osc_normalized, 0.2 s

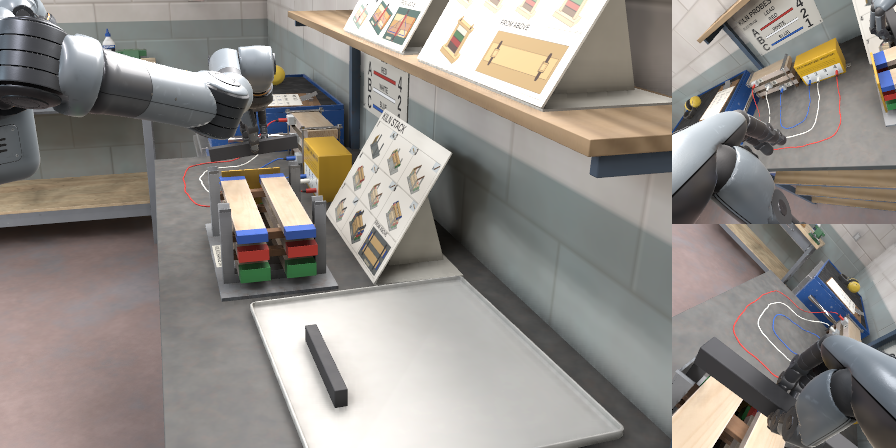R 703 59 216, 8 -5 -100, 53 85 0, 14, tips 17 34 123, 25 64 125, 6 64 124, -14 63 121. L 482 398 336, 0 0 -100, -100 0 0, 96, tips 17 13 122, 29 -106 123, 6 -107 125, -18 -107 121. Camera -331 -1139 625, 69 63 -36, 67 -74 0

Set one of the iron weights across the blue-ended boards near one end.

[0.003, -0.004, -0.038, 0.013, 0.004, -0.001, 1.00, 0.000, 0.000, 0.000, 0.000, 0.000, 0.000, 0.000, 0.000, 0.000, 0.000, 0.000, 0.000, 0.000, 0.000, 0.000, 0.000, 0.000, 0.000, -1.00, 0.000, 0.000, 0.000, 0.000, 0.000, 0.000, 0.000, 0.000, 0.000, 0.000, 0.000, 0.000]
